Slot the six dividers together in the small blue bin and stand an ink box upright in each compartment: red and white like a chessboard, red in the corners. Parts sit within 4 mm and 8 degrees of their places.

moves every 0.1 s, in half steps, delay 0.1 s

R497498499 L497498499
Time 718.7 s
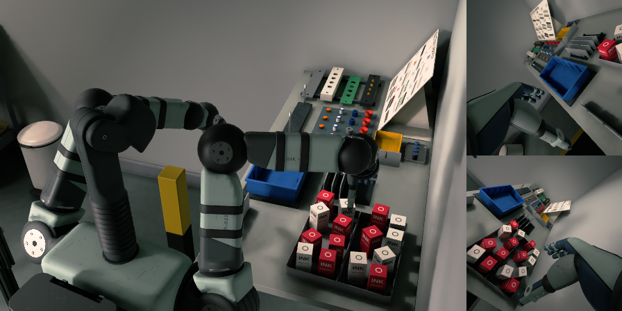C535 R560684466500600500546500589081t513490603i518589604m503590605r489590602e488629433 L488708540500600500454500411081t513510603i518411604m503411605r489410602e420635482

R497492499 L497494499
R497480499e503482501 L497480499e503484501
R497462499e501464502 L497462499e503466501
R497452497e501456502 L497452499e501456502
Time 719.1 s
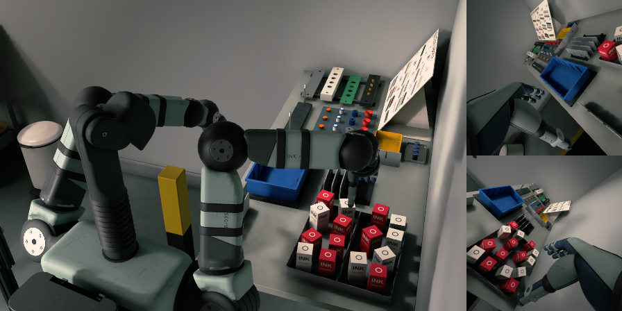C535 R560682466500600500546500589081t513490603i518589604m503590605r489590602e488628433 L489706540499600500454499411081t513510603i518411604m503411605r489410602e420634481

R495452497e501458502 L497452497e501458502
R496458499e501460504 L497458499e501462504
R498472501e502468506 L497472499e504470505
hold
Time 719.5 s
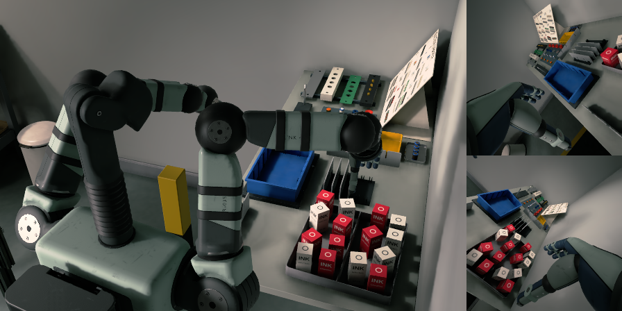C535 R560671465500600500546500589081t513490603i518589604m503590605r489590602e488618433 L489695540500600500454500411081t513510603i518411604m503411605r489410602e420625481

L497500499
hold
hold
hold
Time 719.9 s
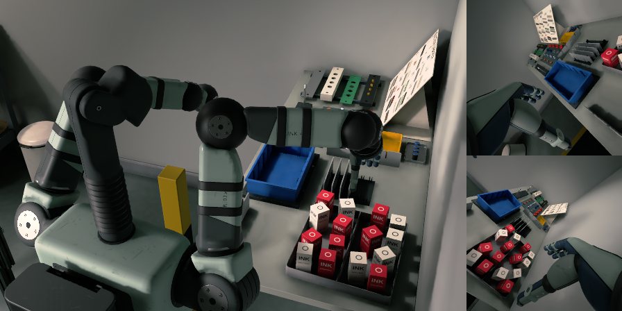C535 R560671466500600500546500589081t513490603i518589604m503590605r489590602e488617433 L489695540499600500454500411081t513510603i518411604m503411605r489410602e420623482

B500501499
B500506495
B500514488
B500524481
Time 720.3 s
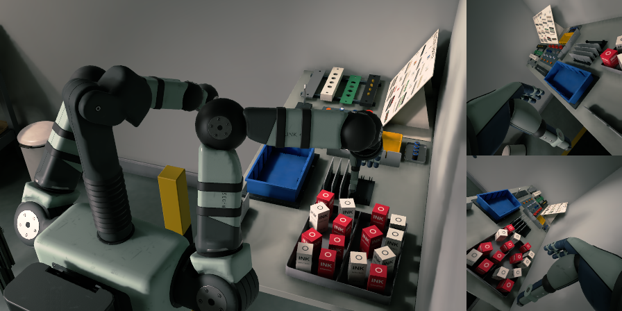C535 R560671465500600500546500589081t513490603i518589604m503590605r489590602e487617433 L489695540499600500454500411081t513510603i518411604m503411605r489410602e420623482

B501532474
B501539468
B501546462
B501553457
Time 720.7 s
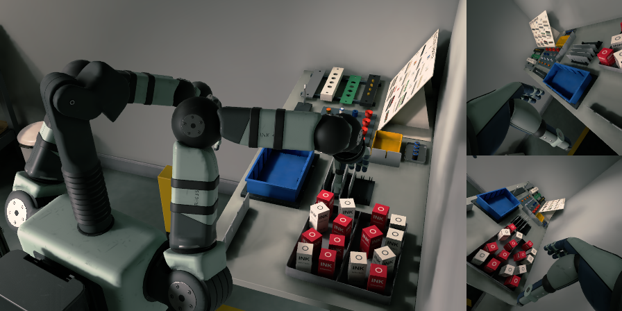C535 R550671461500600500554500584081t513490603i518589604m503590605r489590602e477617435 L486695542500600500446500416081t513510603i518411604m503411605r489410602e413623489

B502558452
B503562448
B503565446
B503567445
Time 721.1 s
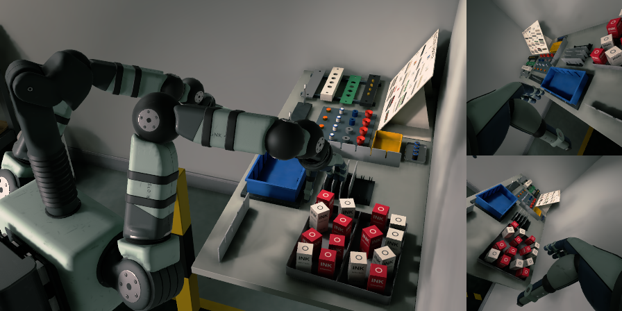C535 R535671456500600500566500575081t513490603i518589604m503590605r489590602e459617441 L484695545500600500434500425081t513510603i518411604m503411605r489410602e404623503

B503569444
B503570443
B503568443
B503565445
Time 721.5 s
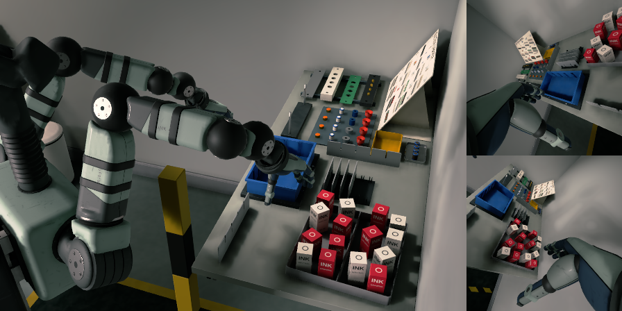C535 R516671454500600500577500563081t513490603i518589604m503590605r489590602e440617451 L481695550499600500422500437081t513510603i518411604m503411605r489410602e396623522

B503562448
B502559452
B502553457
B502546462
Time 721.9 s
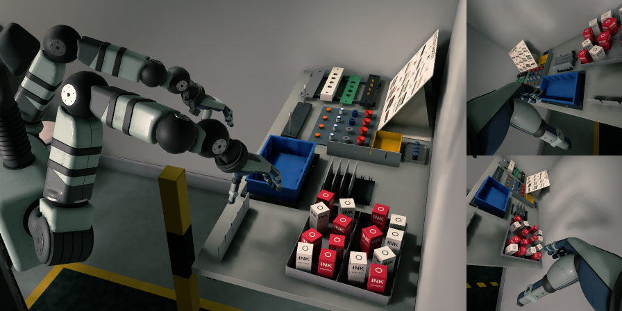C535 R500671454500600500586500551081t513490603i518589604m503590605r489590602e423617464 L479695555500600500414500449081t513510603i518411604m503411605r489410602e391623540

B501540467
B500533473
B500524480
B500516487
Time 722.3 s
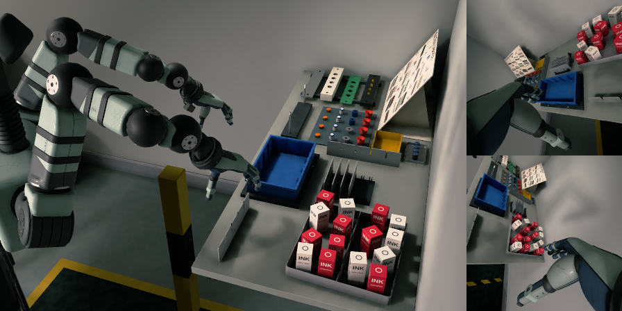C535 R489671456500600500590500543081t513490603i518589604m503590605r489590602e413617473 L478695559500600500409500458081t513510603i518411604m503411605r489410602e389623553

B500507494
hold
hold
hold
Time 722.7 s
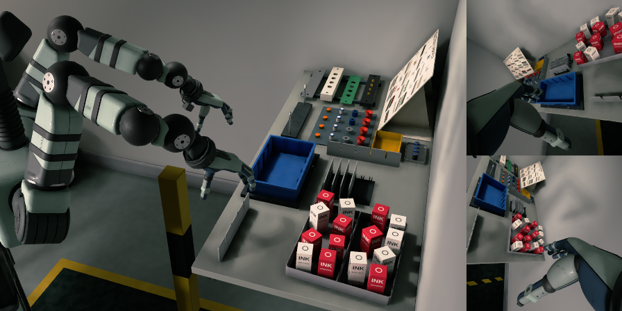C535 R488671456500600500591500541081t513490603i518589604m503590605r489590602e411617475 L478695559500600500409500459081t513510603i518411604m503411605r489410602e388623556

hold
hold
hold
hold
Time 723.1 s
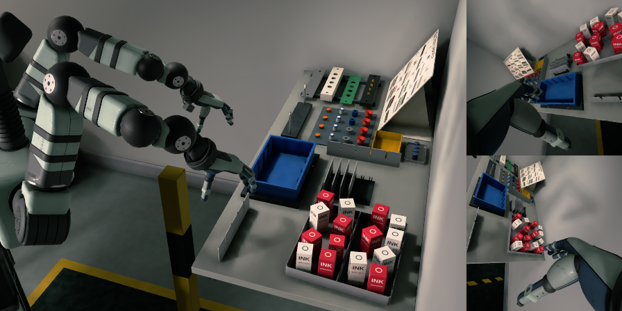C535 R488671456500600500591500541081t513490603i518589604m503590605r489590602e411617475 L478695558500600500409500459081t513510603i518411604m503411605r489410602e388623556

hold
hold
B502507500
B506521499
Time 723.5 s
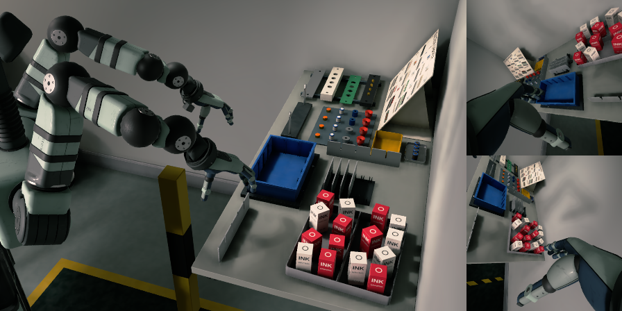C535 R488671456500600500591500541081t513490603i518589604m503590605r489590602e411617475 L478695558500600500409500459081t513510603i518411604m503411605r489410602e388623556

B511536498
B513543498
B513543498
B510534499
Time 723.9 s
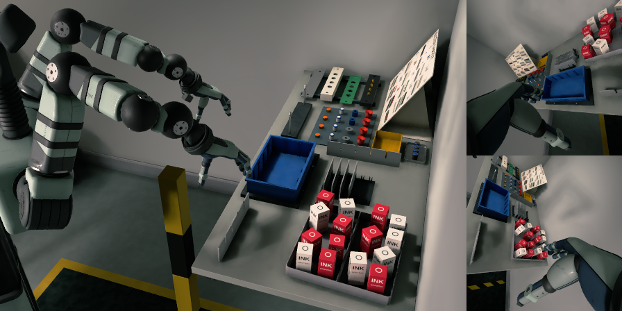C535 R486671472500600499591500541081t513490603i518589604m503590605r489590602e409617489 L476695575500600500409500460081t513510603i518411604m503411605r489410602e387623570

B506518499
hold
hold
hold
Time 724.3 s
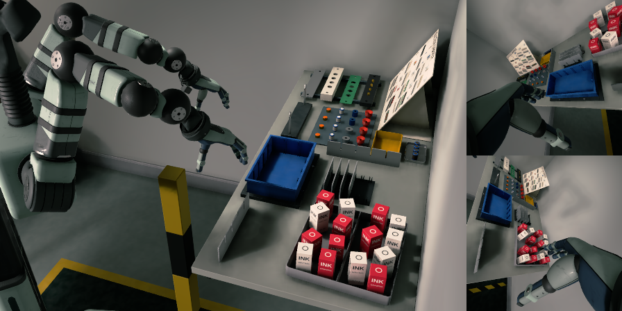C535 R484671480500600499591500540081t513490603i518589604m503590605r489590602e408616498 L476695582500600500408500460081t513510603i518411604m503411605r489410602e386623578

hold
hold
hold
hold
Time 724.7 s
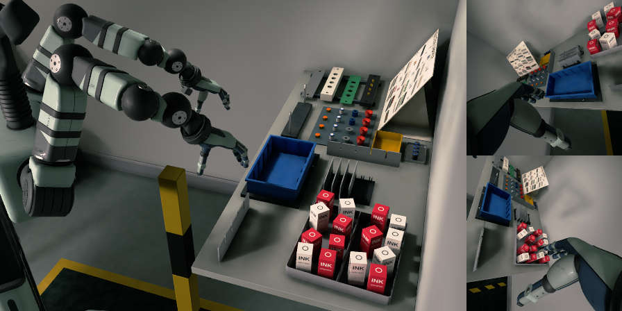C535 R485671478500600500591500540081t513490603i518589604m503590605r489590602e408617498 L476695581500600500408500460081t513510603i518411604m503411605r489410602e386623578

hold
hold
R497506503500492500500t500501500i500499500m500499500r500499500 L478494511
R499514515500482500500t500504501i500496501m500496500r500496500 L458488532
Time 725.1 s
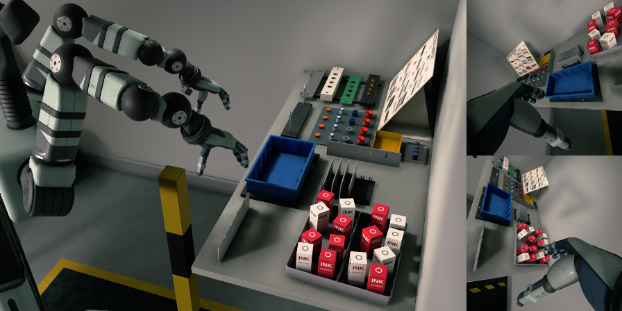C535 R485671477500600500591500541081t513490603i518589604m503590605r489590602e408616498 L476695580499600500408500460081t513510603i518411604m503411605r489410602e386623578

R499522521500472500500t500507501i500493501m500492500r500493500 L439480551
R497528522501466497500t500509501i500491501m500490500r500490500e522498472 L425476560
R497532522502462499500t500511500i500490500m500489500r500489500e521498466 L417474562
R499532521502462499500t500511500i500489500m500489500r500489500e528502468 L415474563
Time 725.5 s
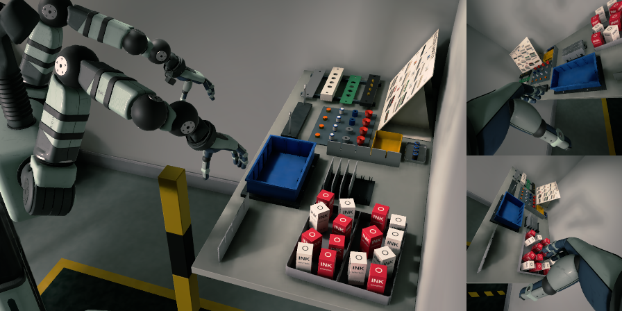C535 R485677482501600500580499560070t513498605i518580606m503581605r490581602e411616494 L462691591500600500408500460081t513510603i518411604m503411605r489410602e375617585

R501532523502462499500t500511500i500489500m500489500r500489500e531506471 L415474563
R501534523502462499500t500511500i500489500m500489500r500489500e529504466 L417476562
R499534523502462499500t500512500i500489500m500488500r500489500e531508467 L419476562e421512569
R499532523501462497500t500511500i500489500m500488500r500488500e532510469 L426476557e428538603
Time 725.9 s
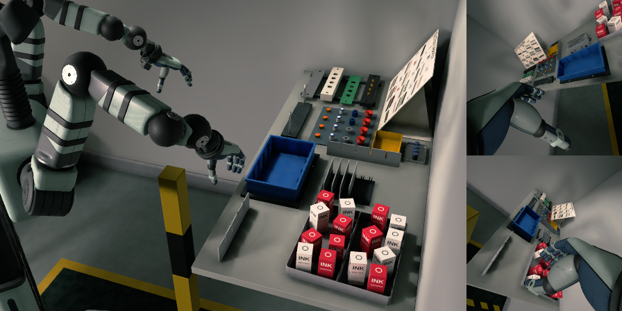C535 R486684487500600502560498580044t513511605i518567606m503568605r490568602e417617487 L445686605500600500408500460081t513510603i518411604m503411605r489410602e357614594

R500532525499462498500t500510500i500489500m500488500r500488500e531512467 L439482547e446546595
R500532525500462500500t500510500i500489500m500489500r500488500e533512464 L456488533e468536563
R500532521502462499500t500509500i500494500m500495500r500495500e535516466 L478492516e489520531
R502534518502462499500t500504500i500495500m500496500r500496500e540522473
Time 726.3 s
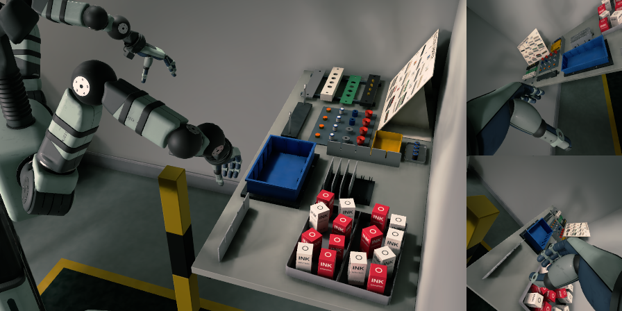C535 R486691492500600502538498592022t513521605i518556606m503555606r490555602e423619480 L434683613500600500408500460081t513510603i518411604m503411605r489410602e344622612

R502534518502462499500t500504500m500498500e540524473
R500532521502462499500t500503499i500496499m500498499e540526475
R499532523500462500500t501510497i500494498m500496499e540530473
R499532523500462500500t500501500i500500499m500499500e541534478
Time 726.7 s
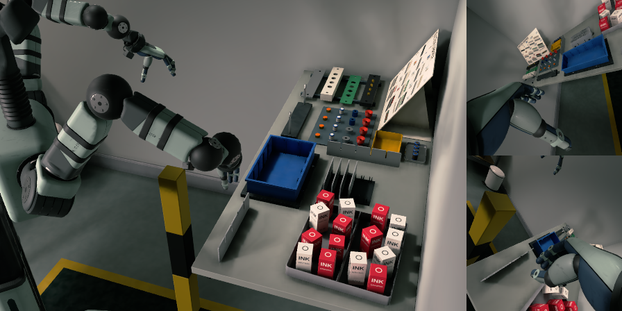C535 R487699497500600503506497600010t513528604i518550605m503551605r490551602e431623474 L434682614500600500408500460081t513510603i518411604m503411605r489410602e343623614

R499532523502462499500i500502501e543538484
R499532523502462499500e541538485
R501532523503462501500m500501500
R500532521501462502500e541546491
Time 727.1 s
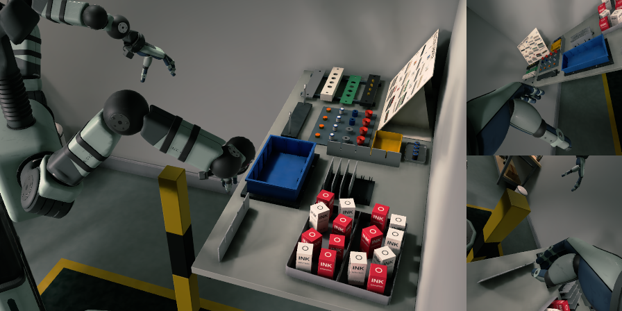C535 R488706502499600504478496597009t513529604i518551606m503550605r490551602e439631470 L433682614500600500408500460081t513510603i518411604m503411605r489410602e343623614

R499534521500462500500e540548493
R499532523502462499500
R499532523502462499500
R501532523502462499500e537560499
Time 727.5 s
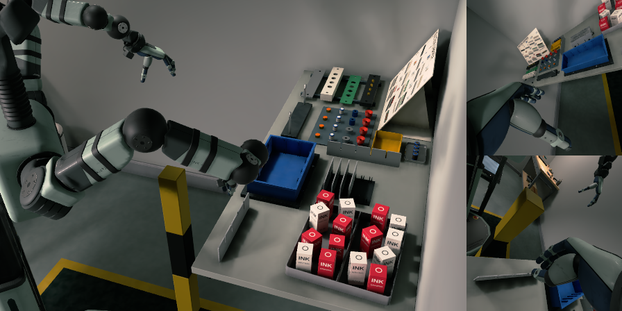C535 R488714507497600504451495587010t513528605i518551606m503551605r490551602e447641469 L433682614500600500408500460081t513510603i518411604m503411605r489410602e343623614

R499534523501462502500e535564497
R499532523501462502500
R499532523502464499500
R499532523502462499500
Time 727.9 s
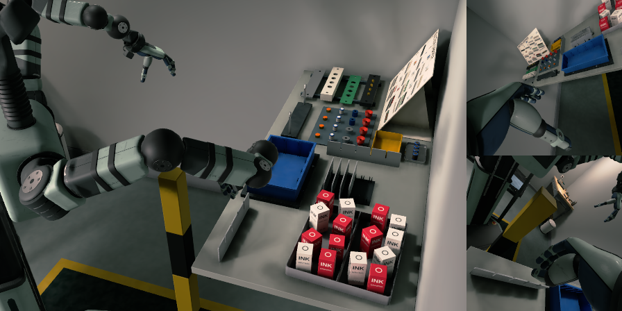C535 R489721512495600503428494569010t513528605i518551606m503551605r490551602e454654469 L433682614500600500408500460081t513510603i518411604m503411605r489410602e343623614

R498528520501468502500
R497514509501484502500
R496502501
hold
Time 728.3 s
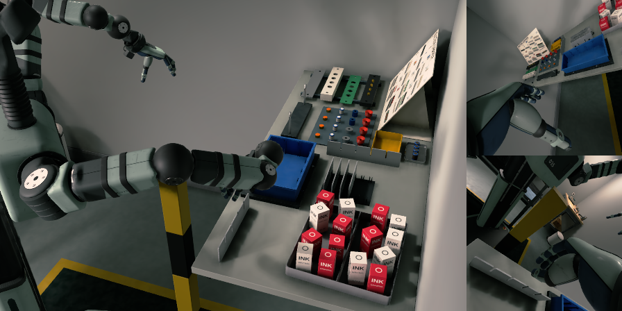C535 R489726515494600503417493555010t513528605i518551606m503551605r490551602e458665472 L434682614499600500408499460081t513510603i518411604m503411605r489410602e343623614

hold
hold
hold
hold
hold
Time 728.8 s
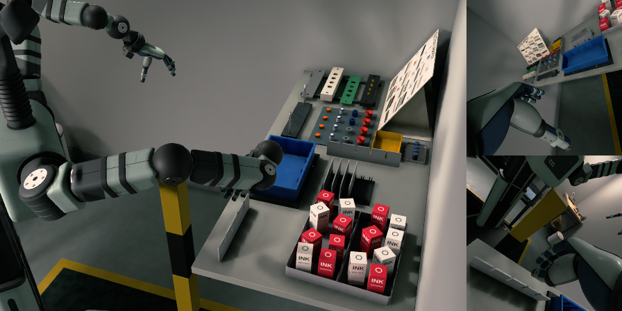C535 R489726515494600503417493556010t513528605i518551606m503551605r490551602e458665472 L433682614500600500408500460081t513510603i518411604m503411605r489410602e343623614

R494498500
L496498499
hold
hold
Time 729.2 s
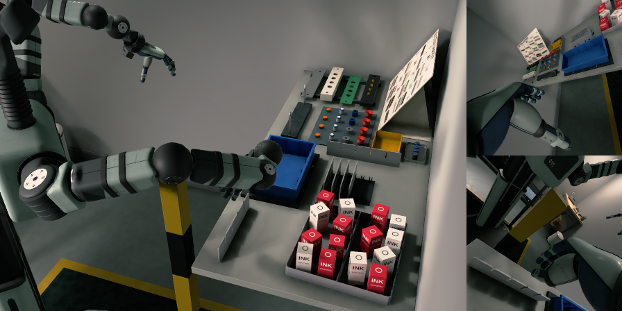C535 R489726515494600503417493556010t513528605i518551606m503551605r490551602e458664472 L433682614500600500408500460081t513510603i518411604m503411605r489410602e343623614

hold
R497512503499492496500
R497526509498482494500
R497538518496472493500
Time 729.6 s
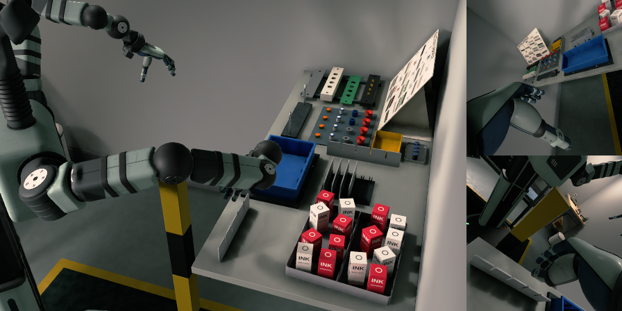C535 R489728516495600502415495552010t513528605i518551606m503551605r490551602e458665473 L433682614500600500408500460081t513510603i518411604m503411605r489410602e343623614

R497546522495468491500
R497550522495466491500
R496548520495468491500
R497536516496474493500
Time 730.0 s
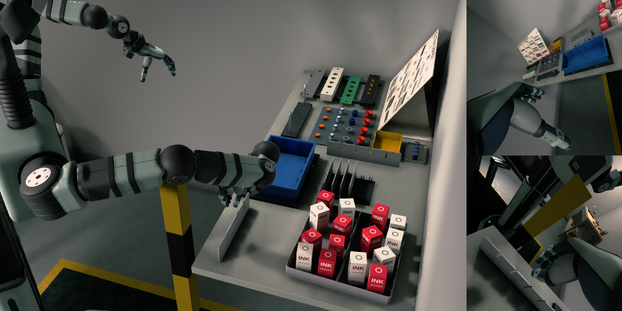C535 R489738520501600498405502530010t513528605i518551606m503551605r490551602e459673482 L433682614500600500408500460081t513510603i518411604m503411605r489410602e343623614

R497524509498482494500
R497512503499490496500
hold
R497500497500500500500
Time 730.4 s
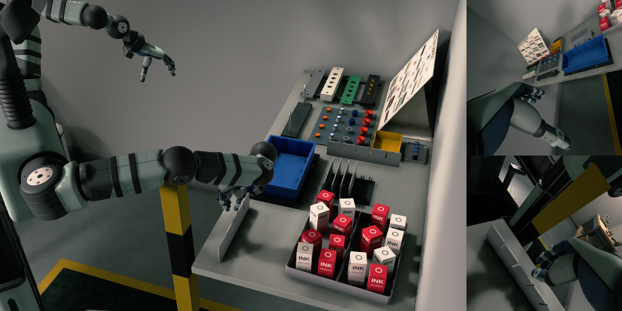C535 R490743522505600496402505519010t513528605i518551606m503551605r490551602e459678488 L433682614500600500408500460081t513510603i518411604m503411605r489410602e343623614

hold
R497502497
R500514494
R503528491500502500500
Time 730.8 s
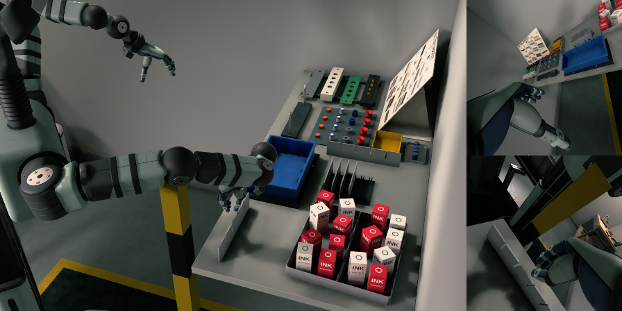C535 R490743522505600496402505519010t513528605i518551606m503551605r490551602e459678488 L433682614500600500408500460081t513510603i518411604m503411605r489410602e343623614

R501538491
R499540496
R497536499
R496532499
